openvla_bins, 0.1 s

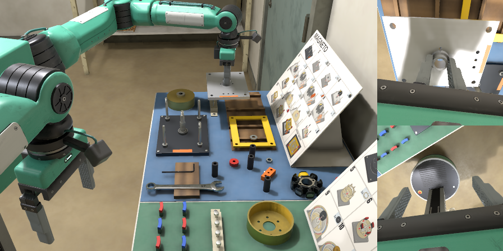R -192 130 607, 2 82 57, -32 54 -78, 110. L 131 -161 1292, 3 82 57, -14 57 -81, 26. Base. Camera 731, -2 -82 -57

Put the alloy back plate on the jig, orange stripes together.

128 128 128 128 128 128 255 110 136 115 128 128 128 0 128 128 128
